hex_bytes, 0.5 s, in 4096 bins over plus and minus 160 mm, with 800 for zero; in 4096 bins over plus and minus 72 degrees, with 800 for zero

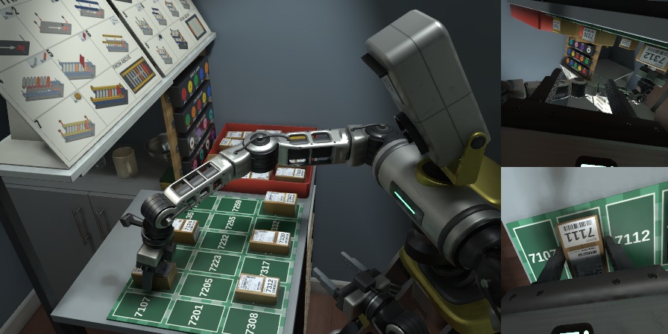R -274 753 699, -24 97 5, 21 0 98, 64. L 153 705 659, -55 0 84, -84 0 -55, 73. Base. Camera 783, -3 54 84, 100 5 0

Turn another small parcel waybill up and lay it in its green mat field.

84A8006CC80080080055E800800800800800800562800800800
